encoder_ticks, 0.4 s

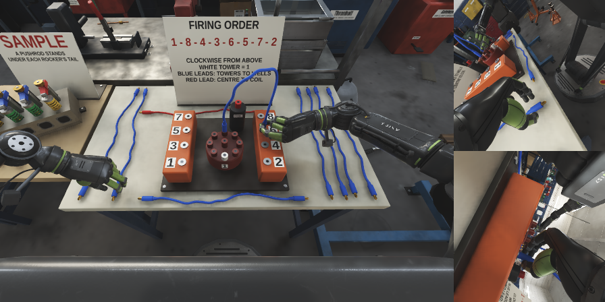R joints 55 53 -75 85 -24 60 2, 481 -122 970, 54 79 -30, -81 58 6, 12, tips 15 31 124, 25 59 127, 6 59 126, -10 43 56, -22 42 51. L joints 67 89 -95 109 122 -55 -88, 304 346 893, 0 -1 -100, -2 100 -1, 30, tips 15 -25 124, 24 -69 125, 6 -70 125, -10 -40 66, -22 -39 60. Torso joints 473. Base. Head 0 57. Camera 93 1 1428, 54 0 -84, 0 -100 0
2674,2655,1198,3011,1775,2734,2076,12,15,31,124,25,59,127,6,59,126,-10,43,56,-22,42,51,2814,3055,969,3289,3437,1420,1048,30,15,-25,124,24,-69,125,6,-70,125,-10,-40,66,-22,-39,60,473,0,0,2048,2048,2699

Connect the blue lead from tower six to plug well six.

2673,2664,1199,3017,1776,2737,2076,44,15,18,124,24,76,126,6,74,125,-10,41,64,-21,39,55,2799,3044,961,3276,3439,1438,1032,17,16,-37,122,23,-62,124,6,-64,124,-10,-40,65,-21,-39,59,474,0,0,2048,2048,2699
